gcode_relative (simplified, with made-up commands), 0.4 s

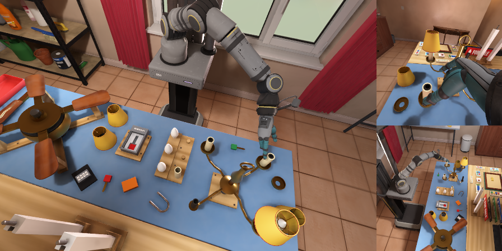R 472 494 983, 24 54 -80, 92 -39 2, 52, tips 12 -5 104, 13 83 105, 6 37 62. Base. Camera 818 262 1511, -54 -10 -83, -28 96 6

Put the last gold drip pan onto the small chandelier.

G91 G1 X-0.6 Y-1.5 Z1.0 A0.0 B0.0 C0.0 S51.7
M100 (base) 2.0 6.5 0.0
